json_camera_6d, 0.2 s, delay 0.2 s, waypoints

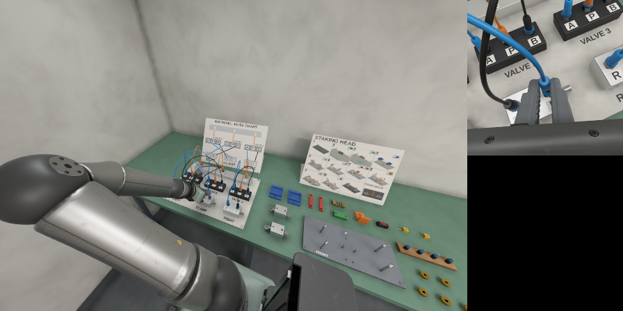R -131 184 772, 44 28 85, 74 42 -52, 11. Base. Head -67 39. Camera 730, 0 -78 -63
{"arm": {"position": [-0.131, 0.184, 0.772], "rotation": [0.507, -0.862, 0.023, 0.741, 0.422, -0.523], "gripper": 0.011}, "base": [0.000, 0.000, 0.000], "head": [-1.161, 0.680]}

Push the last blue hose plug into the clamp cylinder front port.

{"arm": {"position": [-0.131, 0.186, 0.774], "rotation": [0.519, -0.854, 0.027, 0.733, 0.428, -0.528], "gripper": 0.000}, "base": [0.001, 0.000, 0.000], "head": [-1.161, 0.680]}
